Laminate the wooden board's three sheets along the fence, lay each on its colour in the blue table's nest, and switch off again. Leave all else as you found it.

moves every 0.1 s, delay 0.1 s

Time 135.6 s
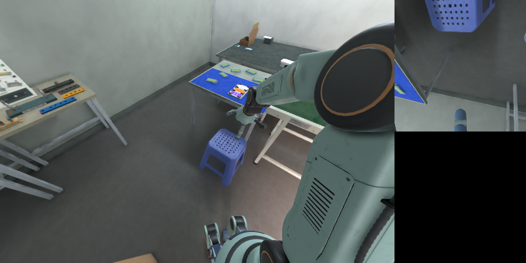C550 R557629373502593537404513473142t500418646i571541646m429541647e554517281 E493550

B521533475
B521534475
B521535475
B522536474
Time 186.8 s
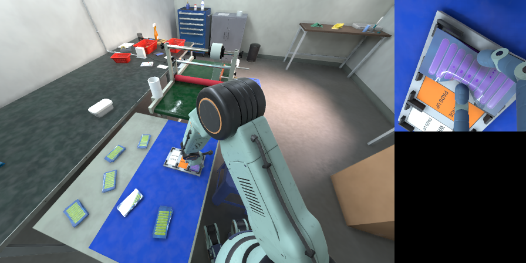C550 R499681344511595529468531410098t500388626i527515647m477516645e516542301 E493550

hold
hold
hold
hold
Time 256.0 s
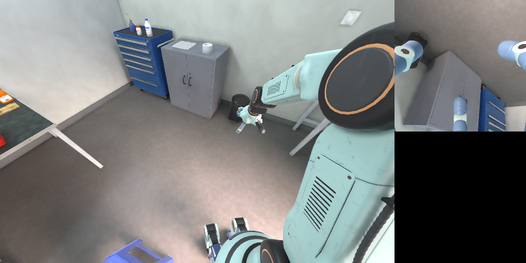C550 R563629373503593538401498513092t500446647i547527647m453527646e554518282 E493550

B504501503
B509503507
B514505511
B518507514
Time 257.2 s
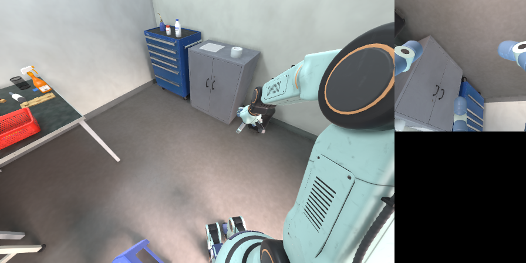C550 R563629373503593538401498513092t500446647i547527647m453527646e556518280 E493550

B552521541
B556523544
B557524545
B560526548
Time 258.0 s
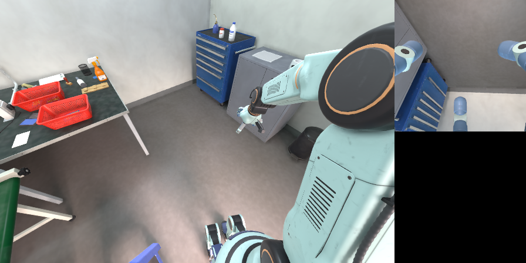C550 R563629373503593537401498513092t500446647i547527647m453527646e556518278 E493550

B568529554
B568529554
B568529554
B568529554
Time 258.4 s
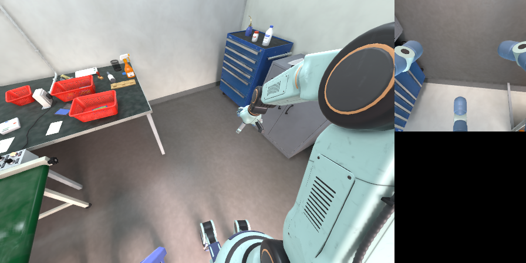C550 R563629373503593538401498513092t500446647i547527647m453527646e556518278 E493550

B567529553
B567529553
B566528552
B564527551
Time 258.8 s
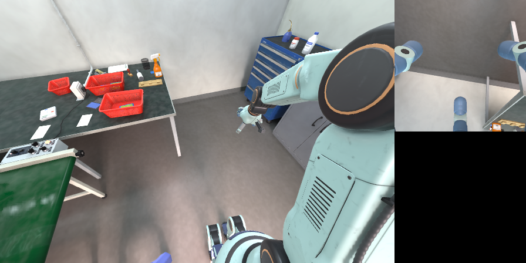C550 R563629373503593537401498513092t500446647i547527647m453527646e556517278 E493550

B564527551
B562526549
B560525547
B556524544
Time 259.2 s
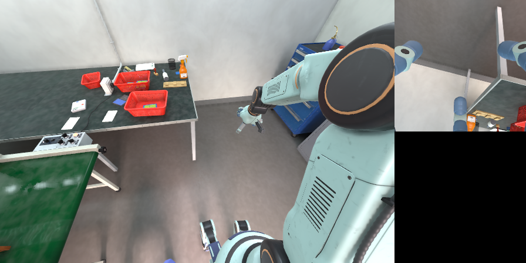C550 R563629373503593537401498513092t500446647i547527647m453527646e556517278 E493550

B553523542
B551521541
B548520538
B545518535
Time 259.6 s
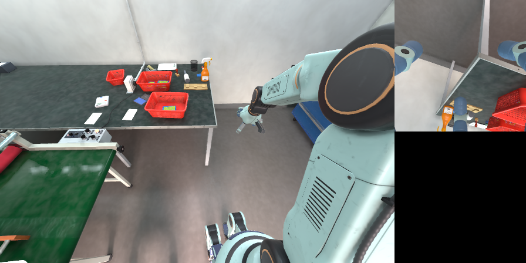C550 R563629373503593538401498513092t500446647i547527647m453527646e554517282 E493550

B541516532
B537515529
B533514526
B529511523
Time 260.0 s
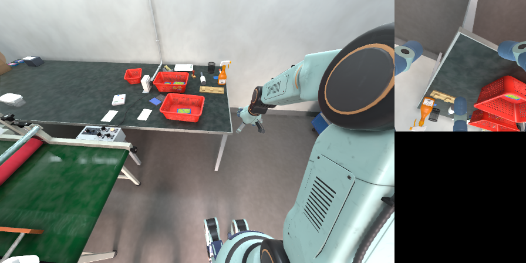C550 R563629373503593537401498513092t500446647i547527647m453527646e555518280 E493550

B525509520
B521508517
B516506512
B512505509
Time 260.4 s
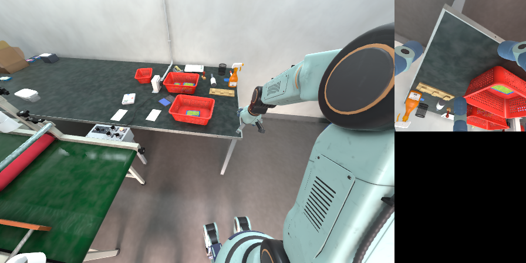C550 R563629373503593537401498513092t500446647i547527647m453527646e555517280 E493550

B507503506
B503501503
B506503504
B514508510
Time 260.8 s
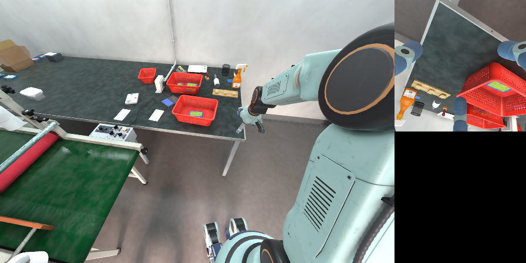C550 R563629373503593537401498513092t500446647i547527647m453527646e554517281 E493550

B525514517
B534519523
B541523529
B547527534
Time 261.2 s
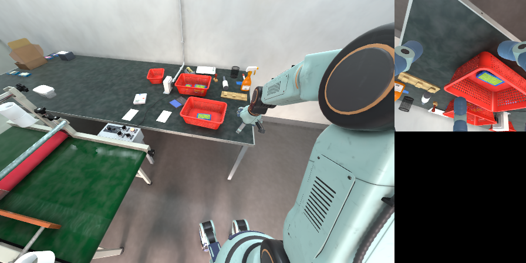C550 R563629373503593538401498513092t500446647i547527647m453527646e556517279 E493550

B553530538
B555532539
B556533540
B557534541
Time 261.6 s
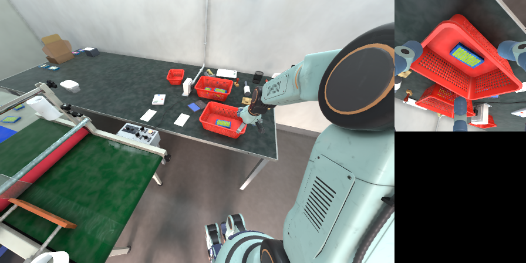C550 R563629373503593538401498513092t500446647i547527647m453527646e556518278 E493550

B554531538
B550529536
B546527533
B538522528
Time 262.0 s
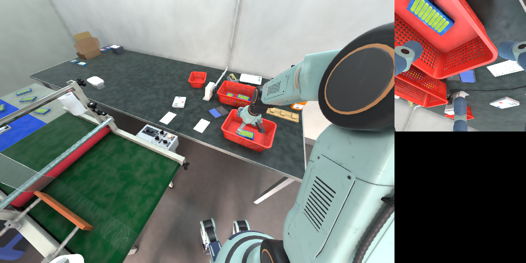C550 R563629373503593537401498513092t500446647i547527647m453527646e554518281 E493550

B532518523
B523513516
B514507510
hold
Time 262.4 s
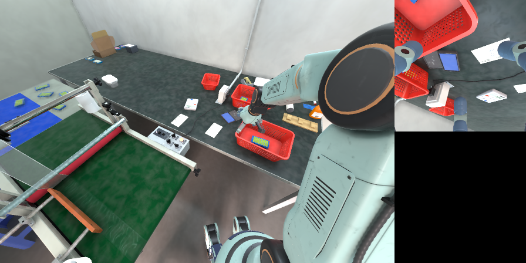C550 R563629373503593537401498513092t500446647i547527647m453527646e555517280 E493550

hold
hold
hold
hold
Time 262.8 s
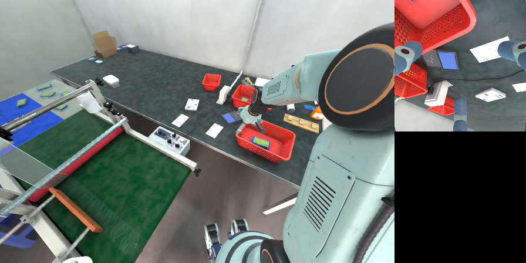C550 R563629373503593538401498513092t500446647i547527647m453527646e554518282 E493550

hold
hold
hold
hold
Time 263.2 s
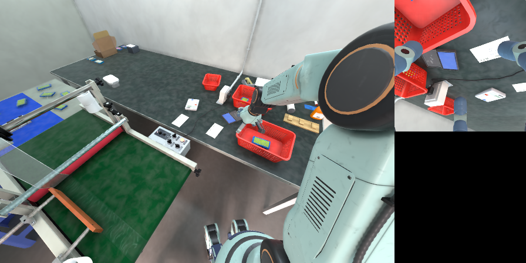C550 R563629373503593538401498513092t500446647i547527647m453527646e554518282 E493550

hold
hold
R487502502500502501500
R473505505499505503500
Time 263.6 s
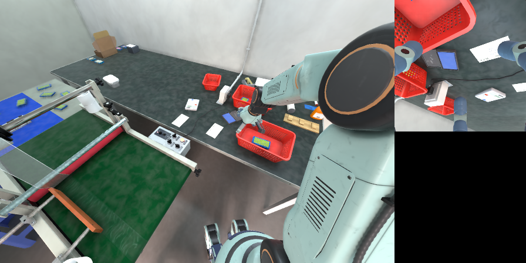C550 R563629373503593538401498513092t500446647i547527647m453527646e554518282 E493550

R461507508498507504500
R454509509498508505500
R450510509498509506500
R448510509498509506500
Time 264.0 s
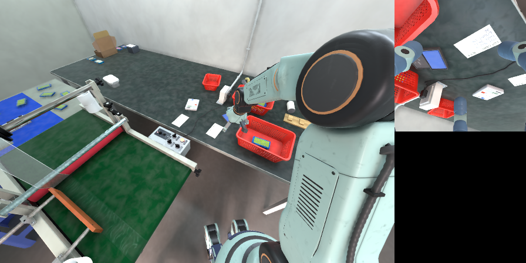C550 R544632377501594535403492524092t500446647i547527647m453527646e550520285 E493550

R449509510499508506500
R449509510499509507500
R451509509498509507500
R450509509498508506500
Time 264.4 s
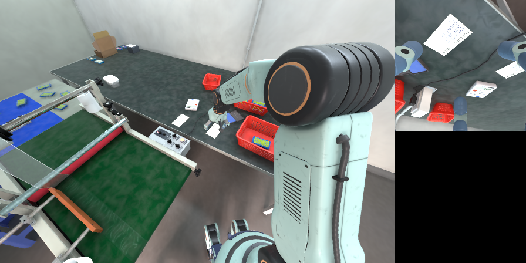C550 R522636381497594533409484538092t500446647i547527647m453527646e542525292 E493550

R450509510499508506500
R449510510499509506500
R450510510498509506500
R449510509498509507500
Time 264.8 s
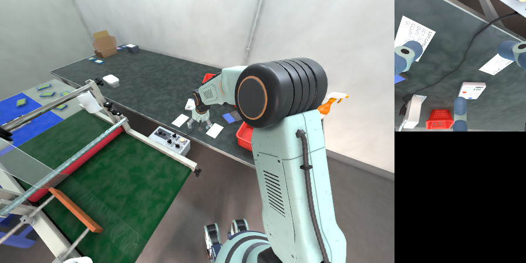C550 R502640384494595531415479548092t500446647i547527647m453527646e533532298 E493550

R449509509499508507500
R450509509499508506500
R450509510499509506500
R451510510499509506500
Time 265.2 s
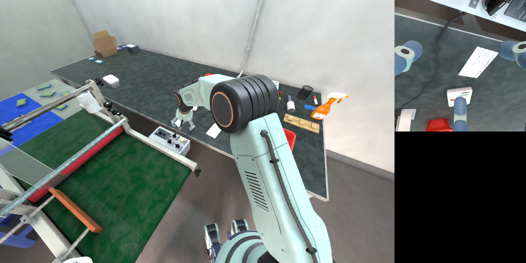C550 R477645389488595529426472561092t500446647i547527647m453527646e523542304 E493550

R451510509498508506500
R449509509498508506500
R449509509499508507500
R453509509499508506500
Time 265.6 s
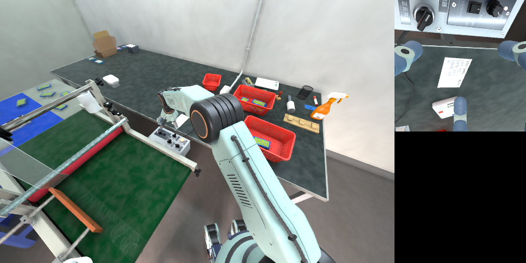C550 R455649393484595528437469571092t500446647i547527647m453527646e512556308 E493550

R462508507499507505500
R474506505500505504500
R487502503
hold
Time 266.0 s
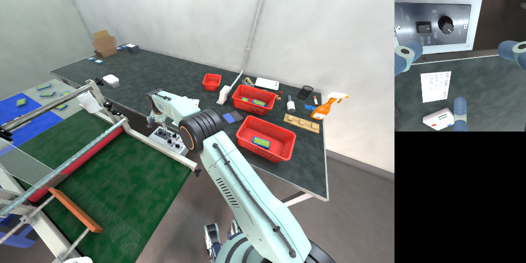C550 R441652395481594528446466577092t500446647i547527647m453527646e503571310 E493550

hold
hold
hold
hold
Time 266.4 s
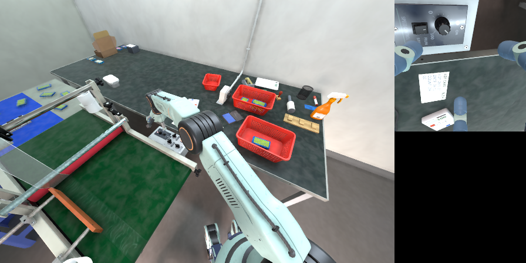C550 R439652395480594528446466577092t500446647i547527647m453527646e503572310 E493550

hold
hold
hold
hold
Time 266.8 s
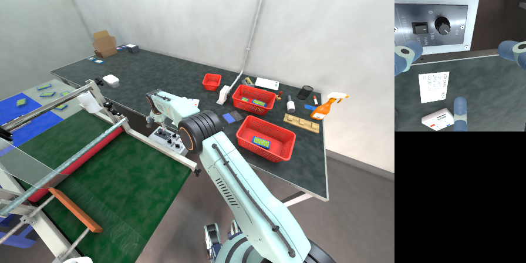C550 R440652395480594528446466577092t500446647i547527647m453527646e503572310 E493550

hold
hold
hold
hold
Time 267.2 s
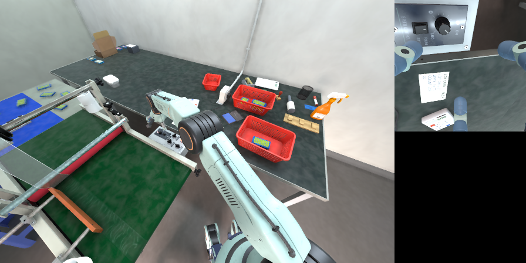C550 R440652395480594528446466577092t500446647i547527647m453527646e503572310 E493550

R499509501
R497518501
R497521501
R499519500
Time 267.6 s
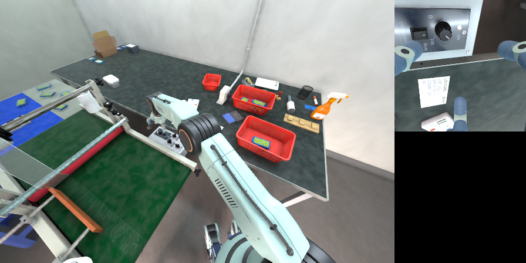C550 R439657396480594528446466577092t500446647i547527647m453527646e502575311 E493550

R501514499
R502511498
R502511499
R501512500
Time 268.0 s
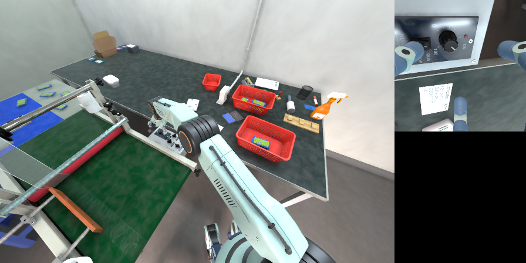C550 R439661395480594528446466577091t500448646i547527647m453527646e501577312 E493550

R501512500
R500509501t500495501
R499502502t500493502
R499493502t500492502
